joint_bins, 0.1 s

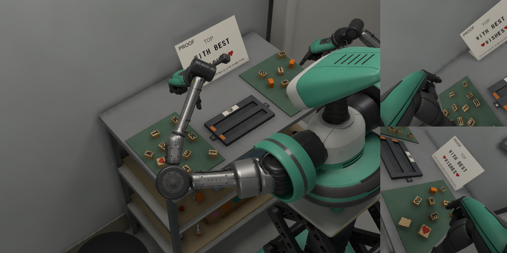R joints -7 61 34 129 81 -82 -7, 407 -336 960, 0 0 -100, 87 50 0, 72, tips 15 -12 123, 15 106 124, 6 43 75, -10 41 66, -21 39 60. L joints 96 64 -53 122 76 -98 51, 465 225 1119, 0 0 -100, -100 0 0, 72, tips 15 12 123, 15 -106 124, 6 -43 75, -10 -40 67, -22 -39 60. Torso joints 217. Base. Camera -522 901 2315, 55 -38 -75, -61 -79 -5

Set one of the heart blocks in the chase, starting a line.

124 124 125 128 123 132 125 180 128 131 129 128 125 128 128 128 128 128 128 128 128 128 128 123 133 127 130 125 132 129 180 128 125 129 128 131 128 128 128 128 128 128 128 128 128 128 128 128 128 128
